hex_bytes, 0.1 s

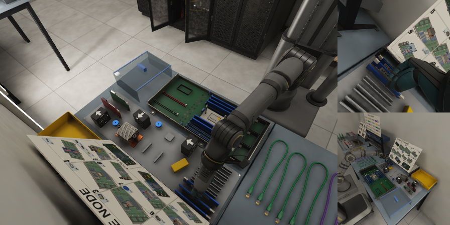R 70 638 152, -2 100 -2, -63 -3 -78, 10, tips 13 28 105, 17 51 106, 3 50 105. Base. Camera 684, -4 81 58, 100 5 0

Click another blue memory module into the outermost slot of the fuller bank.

7FD80C825800800800E04800800800800800800800800800800800800
